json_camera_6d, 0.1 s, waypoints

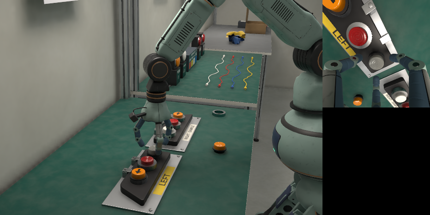R -19 118 1136, -3 94 33, -23 -33 92, 70, tips 0 -44 146, 38 21 146, -36 21 146. Base. Camera 1368, 1 -94 -34
{"arm": {"position": [-0.019, 0.118, 1.136], "rotation": [-0.974, 0.051, -0.223, -0.227, -0.327, 0.917], "gripper": 0.070, "thumb": [0.000, -0.044, 0.146], "index": [0.038, 0.021, 0.146], "middle": [-0.036, 0.021, 0.146]}, "base": [0.000, 0.000, 0.000]}

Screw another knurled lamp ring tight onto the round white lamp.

{"arm": {"position": [0.011, 0.064, 1.170], "rotation": [-0.974, 0.051, -0.222, -0.227, -0.327, 0.918], "gripper": 0.074, "thumb": [0.000, -0.046, 0.146], "index": [0.040, 0.023, 0.146], "middle": [-0.039, 0.022, 0.146]}, "base": [0.000, 0.000, 0.000]}
